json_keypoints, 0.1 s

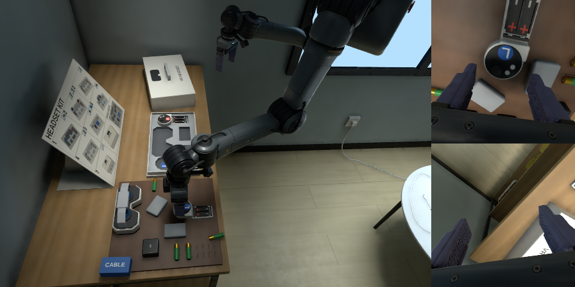R 463 11 200, 0 0 -100, 0 100 0, 94. L 236 622 76, 0 0 -100, -65 76 0, 71. Base. Camera -76 994 882, 33 -60 -73, -83 -55 8
{"right": {"points": [463.1, 10.7, 320.0, 463.1, -46.3, 200.0, 463.1, 67.7, 200.0]}, "left": {"points": [235.6, 622.0, 195.9, 206.6, 656.9, 75.8, 265.7, 587.2, 76.0]}, "base": [0.0, 0.0, 0.000]}

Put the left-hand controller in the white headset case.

{"right": {"points": [463.2, 10.7, 320.1, 463.2, -46.3, 200.1, 463.2, 67.7, 200.1]}, "left": {"points": [236.6, 621.7, 190.9, 207.5, 656.7, 70.8, 266.7, 587.1, 70.9]}, "base": [0.1, -0.1, 0.000]}
